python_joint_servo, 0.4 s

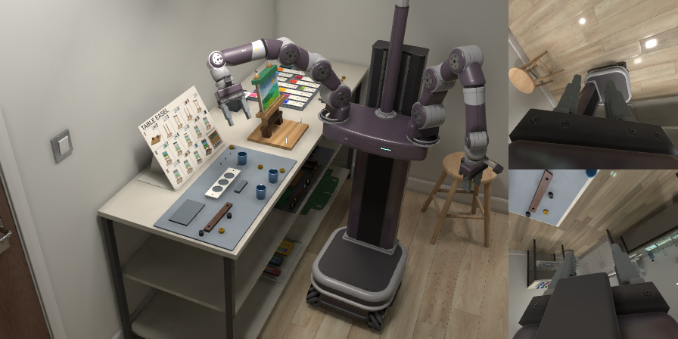R joints 41 37 9 51 -146 -95 -94, 494 -396 1158, 22 55 -81, -82 55 15, 61. L joints 47 7 25 124 -27 33 -142, 192 410 948, -25 9 -96, 84 -47 -27, 40. Torso joints 701. Base. Camera 2012 473 2112, -73 -39 -56, -47 88 0
right.servo_j([0.708, 0.637, 0.161, 0.894, -2.544, -1.658, -1.648])
right.gripper.move(0.061)
left.servo_j([0.820, 0.130, 0.428, 2.169, -0.473, 0.574, -2.480])
left.gripper.move(0.040)
torso.move(0.701)
base.move(0.000, 0.000, 0.000)

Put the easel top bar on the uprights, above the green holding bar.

right.servo_j([0.648, 0.608, 0.295, 1.018, -2.492, -1.254, -1.557])
